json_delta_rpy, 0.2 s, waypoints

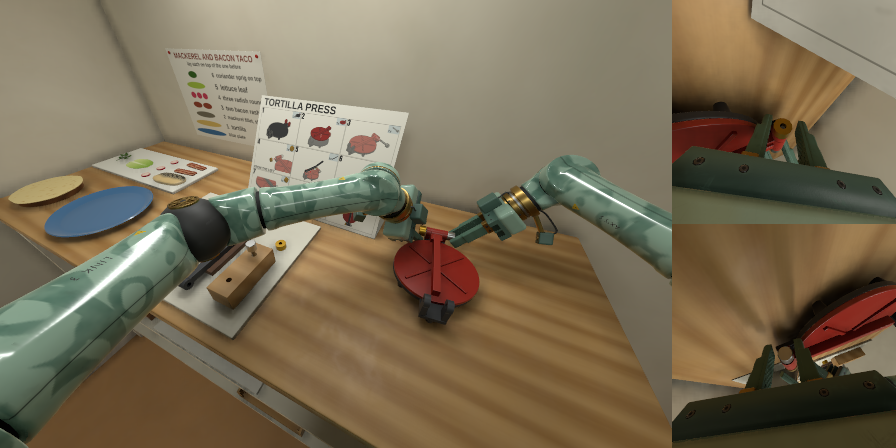R 641 -180 39, -6 67 -74, -97 13 19, 28. L 650 -98 44, 44 -53 -72, 81 -12 58, 33. Base. Head 11 40. Camera 203 17 405, 76 15 -64, 19 -98 0

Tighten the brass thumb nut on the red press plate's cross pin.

{"right": {"position": {"x": -0.9, "y": -0.3, "z": -0.7}, "rotation": {"roll": -1.8, "pitch": -9.8, "yaw": -0.3}, "grip": 0.30}, "left": {"position": {"x": -0.4, "y": 0.8, "z": -0.2}, "rotation": {"roll": 0.7, "pitch": 6.2, "yaw": 0.1}, "grip": 0.35}, "base": {"forward": 0.0, "left": -0.1, "turn_left": 0.0}, "head": {"pan": -0.1, "tilt": 0.0}}
